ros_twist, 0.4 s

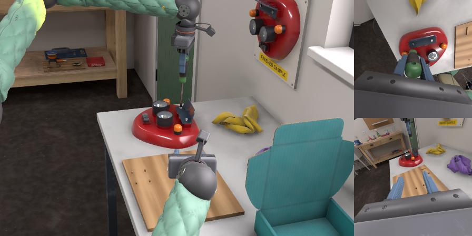R 669 209 963, -16 95 -27, 99 16 -1, 50. L 598 714 996, -1 2 -100, -11 -99 -1, 32. Camera 741 -808 1608, -9 88 -47, 99 12 4

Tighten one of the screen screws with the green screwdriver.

right_twist: {linear: {x: -0.001, y: -0.001, z: 0.001}, angular: {x: 0.00, y: 0.00, z: 0.00}}
right_gripper: {position: 0.050}
left_twist: {linear: {x: -0.003, y: -0.001, z: 0.000}, angular: {x: 0.01, y: 0.00, z: -0.92}}
left_gripper: {position: 0.000}
